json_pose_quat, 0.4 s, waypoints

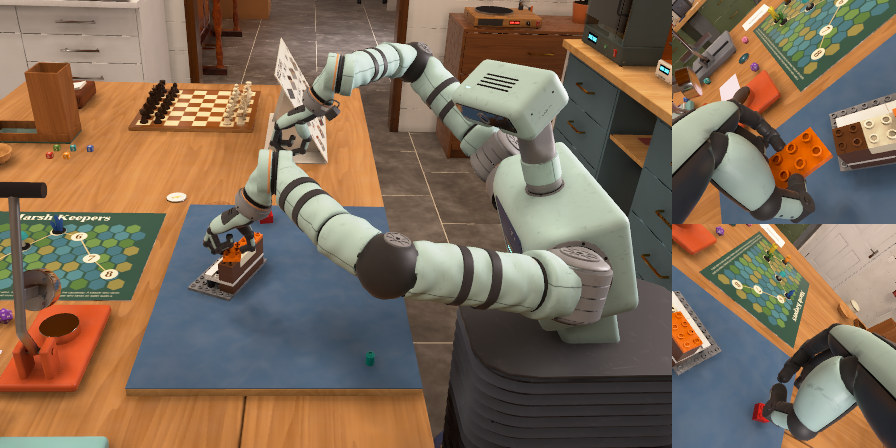R 591 -203 239, 0 0 -100, 99 -17 0, 0, tips 15 31 90, 15 48 92, 5 36 62. L 690 29 140, -7 -12 -99, -99 -7 8, 17, tips 15 -18 92, 15 -57 92, 5 -37 53. Base. Camera 535 1021 775, -3 -87 -50, -100 2 3
{"right": {"position": [0.591, -0.203, 0.239], "rotation": [0.001, -0.765, -0.644, 0.001], "gripper": 0.000, "thumb": [0.015, 0.031, 0.090], "index": [0.015, 0.048, 0.092], "middle": [0.005, 0.036, 0.062]}, "left": {"position": [0.690, 0.029, 0.140], "rotation": [0.069, 0.732, -0.677, 0.016], "gripper": 0.017, "thumb": [0.015, -0.018, 0.092], "index": [0.015, -0.057, 0.092], "middle": [0.005, -0.037, 0.053]}, "base": [0.000, 0.000, 0.000]}

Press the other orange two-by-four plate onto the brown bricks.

{"right": {"position": [0.591, -0.202, 0.239], "index": [0.016, 0.048, 0.092], "middle": [0.005, 0.037, 0.063]}, "left": {"position": [0.697, -0.009, 0.131], "rotation": [0.093, 0.625, -0.775, 0.023], "gripper": 0.002, "thumb": [0.013, -0.025, 0.088], "index": [0.016, -0.045, 0.087], "middle": [0.005, -0.038, 0.053]}}
